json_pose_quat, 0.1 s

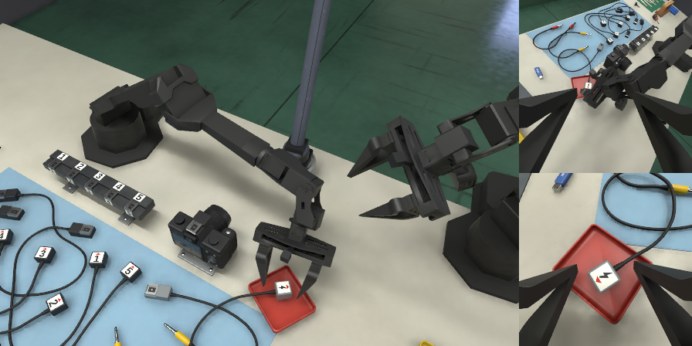R 316 84 890, 56 -2 -83, 2 -100 4, 66. L 243 177 1132, 22 -66 -72, -83 -51 21, 66. Camera 660 184 1623, -61 -26 -75, -38 92 -1
{"right": {"position": [0.316, 0.084, 0.890], "rotation": [0.014, 0.956, 0.015, 0.291], "gripper": 0.066}, "left": {"position": [0.243, 0.177, 1.132], "rotation": [0.262, 0.828, -0.419, 0.266], "gripper": 0.066}}

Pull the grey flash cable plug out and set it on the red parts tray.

{"right": {"position": [0.310, 0.085, 0.924], "rotation": [0.018, 0.956, 0.016, 0.291]}}
